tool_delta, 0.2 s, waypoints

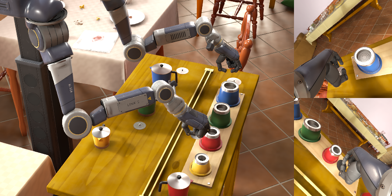R 181 1080 1260, 7 100 0, 99 -7 -11, 0, tips 18 37 106, 19 54 107, 7 45 63, -10 42 57, -22 42 51. L 349 1063 1657, 3 100 -1, -99 3 11, 6, tips 17 -32 106, 18 -62 108, 6 -43 74, -9 -41 66, -21 -39 60. Base. Camera 1159, 0 59 81, 100 0 0

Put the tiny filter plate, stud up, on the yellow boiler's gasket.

R444514489500499498500t501504498i501496498m500500500r500500500l501499500 L456479535502500507500i500500500m500500499r500500500l500500500 B500500500
